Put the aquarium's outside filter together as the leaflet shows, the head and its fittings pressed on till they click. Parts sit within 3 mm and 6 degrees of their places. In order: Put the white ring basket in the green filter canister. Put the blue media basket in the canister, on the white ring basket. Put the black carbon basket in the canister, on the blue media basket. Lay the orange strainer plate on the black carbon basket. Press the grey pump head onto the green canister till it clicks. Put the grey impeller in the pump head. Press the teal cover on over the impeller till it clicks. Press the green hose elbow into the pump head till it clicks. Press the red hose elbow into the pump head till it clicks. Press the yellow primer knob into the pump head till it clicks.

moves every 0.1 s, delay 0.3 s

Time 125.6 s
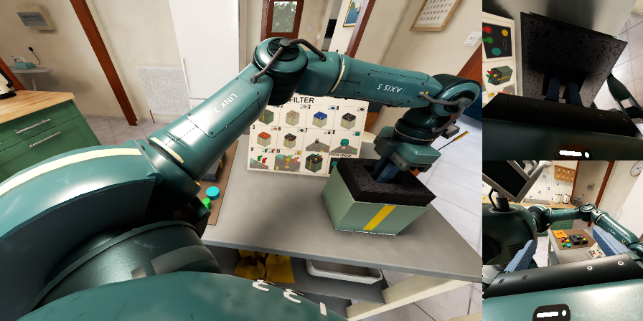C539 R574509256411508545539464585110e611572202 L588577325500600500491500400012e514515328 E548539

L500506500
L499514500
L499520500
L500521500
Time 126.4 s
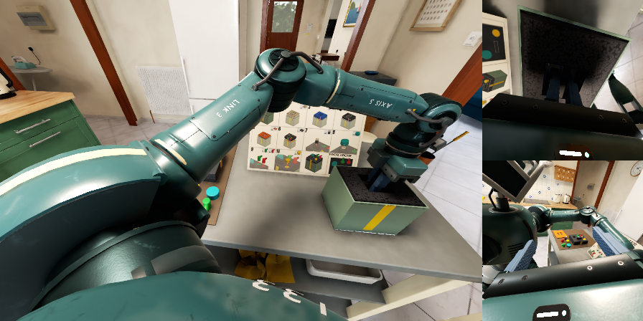C539 R574509256411508545539464585110e611572202 L588586325500600500491500400012e515519329 E548539

L500504500
hold
hold
hold
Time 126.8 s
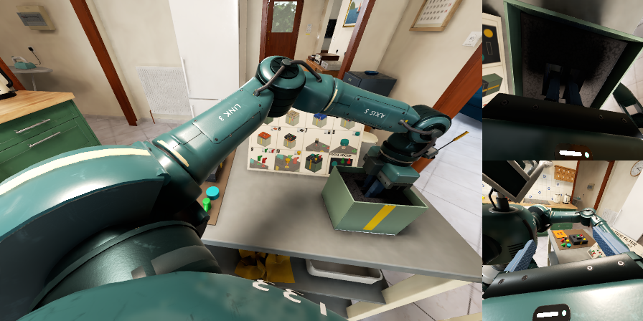C539 R574509256411508545539464585110e611572203 L588591325500600500491500400012e515521329 E548539

L499501500
L499500500500500500515
hold
L500499500
hold
L501498499
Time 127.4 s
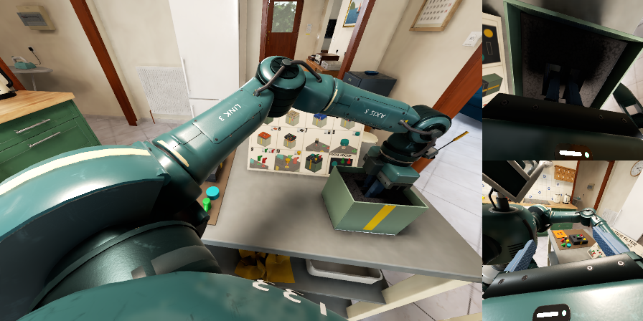C539 R574509256411508545539464585110e611572202 L588591325500600501491500400021e515521329 E548539

L500490499
L500480500
L500472501
L500469501500502500500
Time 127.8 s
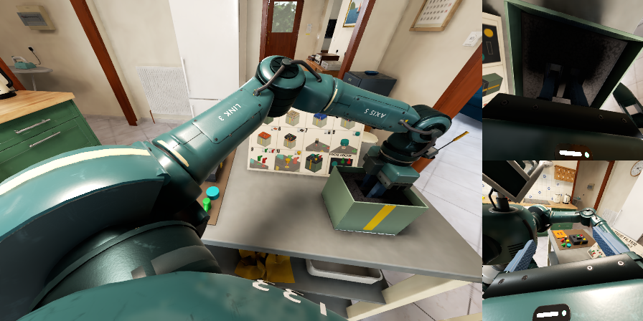C539 R574509256411508545539464585110e611572202 L588590325500600500491500400027e515520329 E548539

L500476500500508500500
L500486500500514500500
L500492500500517500500
L500493500500518500500
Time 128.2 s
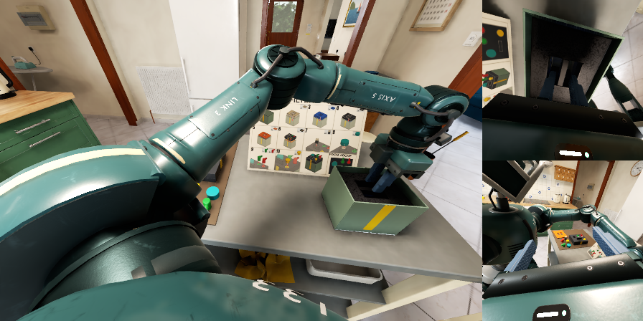C539 R574509256411508545539464585110e611572203 L588580325500600500489500401027e514516329 E548539

L500493500500518500500e501497498
L500493500500517500500e501496498
L500492500500515500500
L500492500500513500500
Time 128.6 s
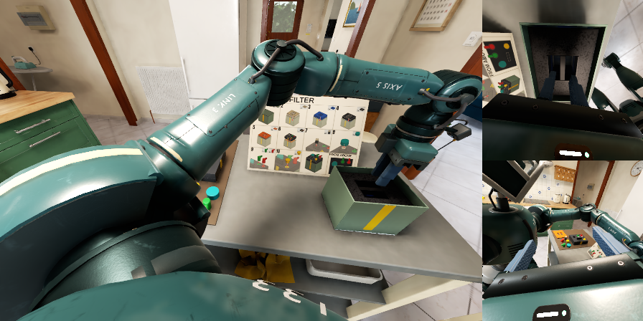C539 R574509256411508545539464585110e611572203 L588575325500600500464500407027e513515328 E548539

L500495500500508500500
hold
hold
hold
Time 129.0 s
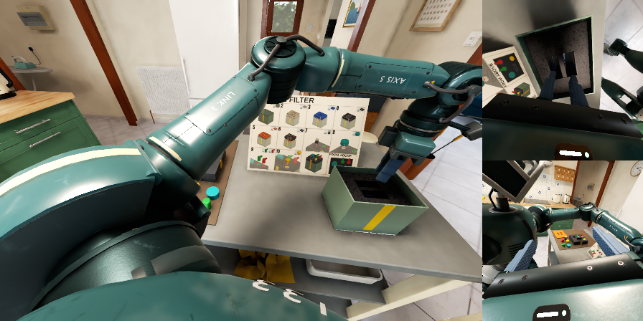C539 R574509256411508545539464585110e611572203 L588572325500600500446500416027e513514328 E548539

B501498503
B502494508
B503488514
B505483520
B507480525
